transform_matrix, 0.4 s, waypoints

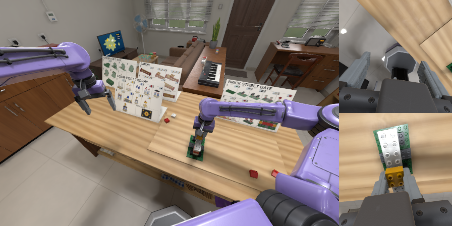R 434 -274 141, 0 1 -100, -53 -85 0, 31. L 560 177 335, 0 0 -100, 0 -100 0, 94. Base. Camera 129 -21 671, 69 -18 -70, -25 -97 0
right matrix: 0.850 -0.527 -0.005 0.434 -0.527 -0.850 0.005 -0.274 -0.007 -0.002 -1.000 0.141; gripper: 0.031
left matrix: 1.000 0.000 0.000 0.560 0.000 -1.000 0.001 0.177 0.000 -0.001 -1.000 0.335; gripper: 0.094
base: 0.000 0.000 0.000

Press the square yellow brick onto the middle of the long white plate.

right matrix: 0.850 -0.527 -0.004 0.434 -0.527 -0.850 0.005 -0.274 -0.006 -0.003 -1.000 0.133; gripper: 0.000
left matrix: 1.000 0.000 0.000 0.560 0.000 -1.000 0.000 0.178 0.000 0.000 -1.000 0.335
